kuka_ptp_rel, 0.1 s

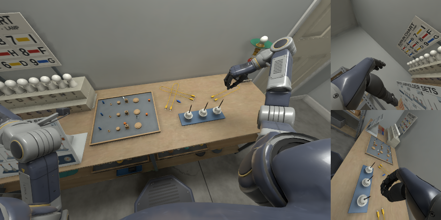R joints 52 70 -27 43 69 -113 -87, 509 -458 273, 1 4 -100, 35 94 4, 0, tips 16 40 124, 24 53 125, 6 54 126, -10 42 56, -22 42 51. L joints 82 28 -73 134 -39 -82 33, 398 457 393, 34 71 -62, -45 -46 -77, 96, tips 15 12 123, 21 -106 124, 4 -106 125, -13 -107 122, -28 -104 102. Torso joints 609. Base. Head -11 54. Camera 105 -15 711, 58 -12 -81, -20 -98 0

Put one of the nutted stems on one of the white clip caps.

R: PTP_REL {A1 -0.02, A2 -1.39, A3 -0.30, A4 -1.02, A5 -0.86, A6 1.50, A7 -1.92}
